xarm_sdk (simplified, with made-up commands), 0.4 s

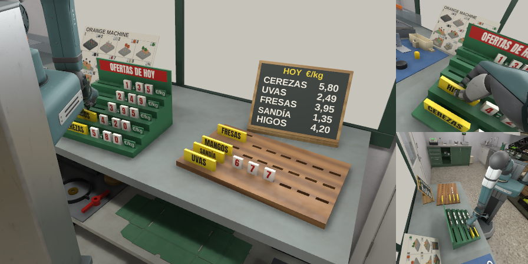R 547 67 82, 23 36 -91, 92 -39 8, 0, tips 16 38 125, 16 58 125, 6 45 66. Base. Camera -441 -326 567, 87 -1 -49, 0 -100 2
arm.set_servo_cartesian([547.4, 67.0, 81.8, 175.1, -24.7, 69.2])
arm.set_gripper_position(0)
arm.move_thumb(16.1, 37.6, 124.6)
arm.move_index(16.1, 57.7, 125.2)
arm.move_middle(6.5, 44.6, 65.9)
base.move(0.0, 0.0, 0.0)

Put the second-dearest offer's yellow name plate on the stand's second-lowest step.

arm.set_servo_cartesian([549.2, 68.7, 76.3, 172.4, -25.7, 70.4])
arm.move_thumb(16.0, 42.8, 123.2)
arm.move_index(16.9, 52.1, 123.5)
arm.move_middle(6.4, 44.6, 65.8)
base.move(-0.1, 0.0, 0.0)
